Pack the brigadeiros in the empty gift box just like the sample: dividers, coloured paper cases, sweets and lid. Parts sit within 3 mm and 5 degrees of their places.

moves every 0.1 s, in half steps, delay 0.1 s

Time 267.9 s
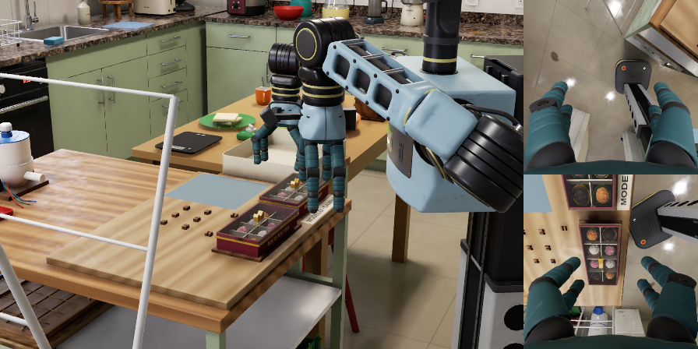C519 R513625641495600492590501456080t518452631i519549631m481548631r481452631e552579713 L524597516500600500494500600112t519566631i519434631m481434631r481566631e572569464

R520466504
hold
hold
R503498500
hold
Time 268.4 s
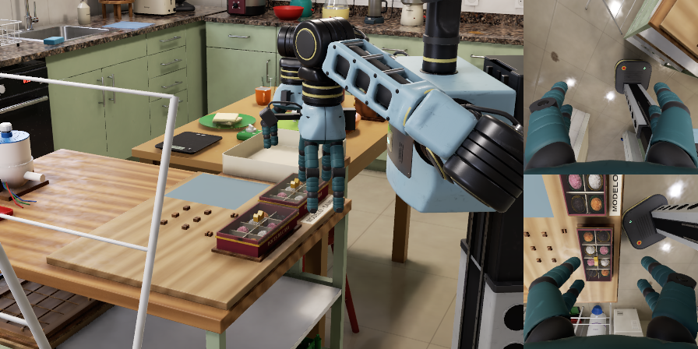C519 R517618642497600493590500456080t518452631i519549631m481548631r481452631e553577713 L524597516500600500494500600112t519566631i519434631m481434631r481566631e572569464

hold
hold
hold
hold
hold
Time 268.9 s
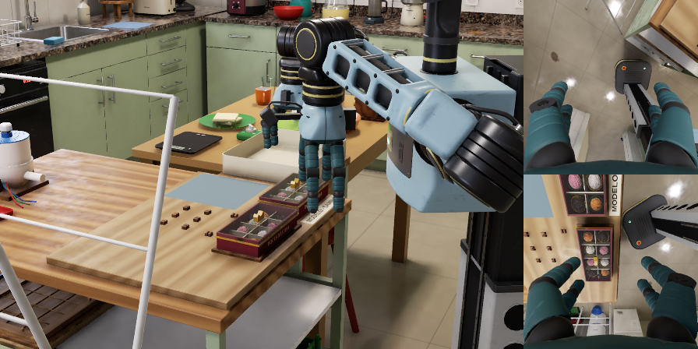C519 R517618642497600493590500456080t518452631i519549631m481548631r481452631e553577713 L524597516500600500494500600112t519566631i519434631m481434631r481566631e572569464

hold
hold
hold
hold
hold
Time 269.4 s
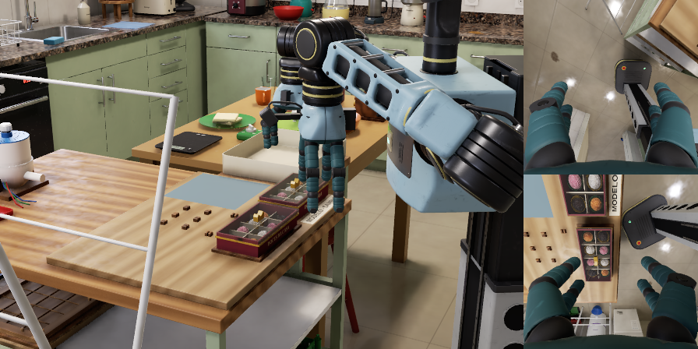C519 R517618642497600493590500456080t518452631i519549631m481548631r481452631e553577713 L524597516500600500494500600112t519566631i519434631m481434631r481566631e572569464

done
